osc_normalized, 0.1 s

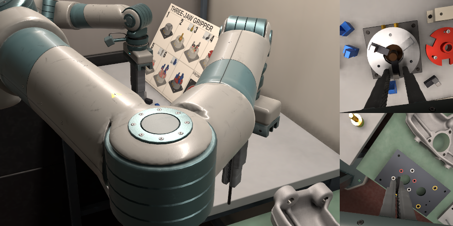R 350 -492 238, 0 0 -100, 29 -96 0, 4. L 559 139 80, 0 1 -100, 21 98 1, 30. Base. Camera -148 -961 735, 53 70 -48, 80 -60 1

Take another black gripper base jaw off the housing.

[0.000, 0.000, 0.000, 0.000, 0.000, 0.000, 1.00, 0.000, 0.000, 0.000, 0.000, 0.000, 0.000, 1.00, 0.000, 0.000, 0.000]
